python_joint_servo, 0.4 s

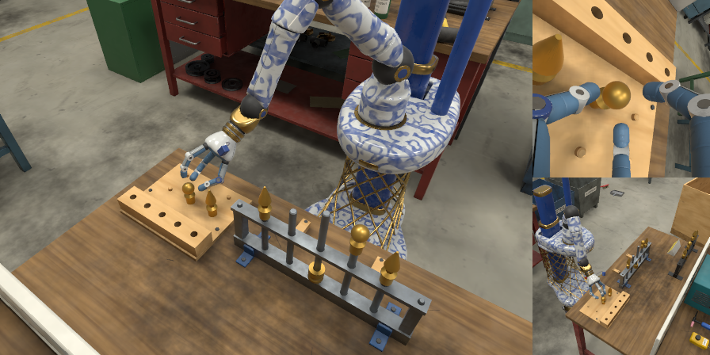R joints 42 41 3 116 -27 -32 80, 568 -334 75, 76 -29 -58, -15 -95 28, 49, tips 0 -32 146, 28 16 146, -28 16 147. Torso joints 486. Base. Camera 1081 214 777, -61 -38 -69, -53 85 0
arm.servo_j([0.736, 0.718, 0.057, 2.020, -0.466, -0.566, 1.396])
arm.gripper.move(0.049)
arm.move_thumb(0.000, -0.032, 0.146)
arm.move_index(0.028, 0.016, 0.146)
arm.move_middle(-0.028, 0.016, 0.147)
torso.move(0.486)
base.move(0.000, 0.000, 0.000)

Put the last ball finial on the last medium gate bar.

arm.servo_j([0.718, 0.798, 0.054, 1.942, -0.443, -0.567, 1.383])
arm.move_middle(-0.028, 0.016, 0.146)
